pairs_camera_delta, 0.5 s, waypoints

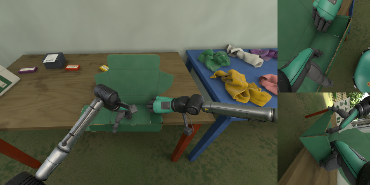R 96 86 655, -4 15 99, -100 -3 -3, 36, tips 15 31 124, 21 84 125, 4 78 125, -12 72 122, -28 60 110. L -77 146 591, -16 88 45, -48 33 -81, 96, tips 15 9 123, 21 -105 124, 4 -106 126, -13 -107 122, -28 -104 102. Base. Head -2 40. Camera 1337, 0 -71 -70

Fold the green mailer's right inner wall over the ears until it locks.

R: position x=+1 y=+0 z=+3 rotation rx=-0.3 ry=+0.0 rz=+0.1 grip=-36 thumb thumb_x=+4 thumb_y=+32 thumb_z=-14 index index_x=-1 index_y=-19 index_z=-1 middle middle_x=+0 middle_y=-10 middle_z=-2 ring ring_x=+0 ring_y=+1 ring_z=-1 little little_x=+1 little_y=+16 little_z=-1 | L: position x=-2 y=+13 z=+7 rotation rx=-3.4 ry=-0.7 rz=+0.8 grip=-1 thumb thumb_x=+0 thumb_y=-3 thumb_z=+0 index index_x=+0 index_y=+0 index_z=+0 middle middle_x=+1 middle_y=-7 middle_z=-1 little little_x=+0 little_y=+0 little_z=+0 | base forward=+0 left=+0 turn_left=+0.0
